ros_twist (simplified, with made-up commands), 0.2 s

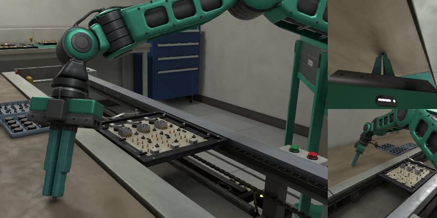R 677 -813 20, 47 0 -88, 1 100 0, 7. Camera 1158 -516 322, -94 -19 -27, -20 98 1

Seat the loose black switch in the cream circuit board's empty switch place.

twist: {linear: {x: -0.002, y: 0.001, z: 0.018}, angular: {x: 0.00, y: 0.00, z: 0.00}}
gripper: {position: 0.006}
